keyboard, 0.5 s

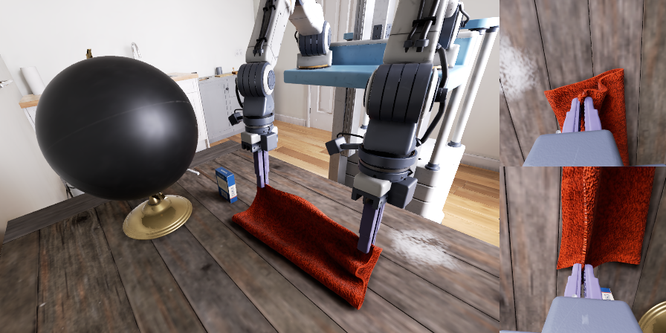R 5 311 504, -1 100 -1, -77 -1 -64, 4. L 169 313 287, -3 100 -2, -77 -4 -63, 5. Camera 381, -4 46 88, 100 9 0

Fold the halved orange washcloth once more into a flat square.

R> d17 f33 w16 x3 L> d22 f32 w20 i1 l1 x5
